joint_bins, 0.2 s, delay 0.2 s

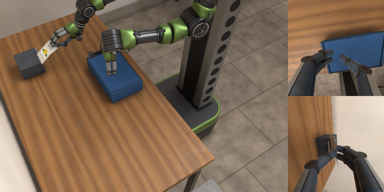R joints 2 4 79 -2 -53 -2, 671 -240 139, 94 -1 -34, 34 5 94, 0, tips 0 -6 144, 12 7 146, -12 7 146. L joints -10 12 87 40 -98 90, 530 70 165, 5 -1 -100, -26 -96 0, 13, tips 0 16 146, 12 -14 146, -12 -14 147. Torso joints 787. Base. Camera 857 865 1099, -32 -51 -80, -85 53 1

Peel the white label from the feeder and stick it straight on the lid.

96 112 144 96 124 148 0 128 128 128 128 128 128 128 128 128 128 128 127 128 128 128 28 128 128 128 128 128 128 128 128 128 128 128 128 128
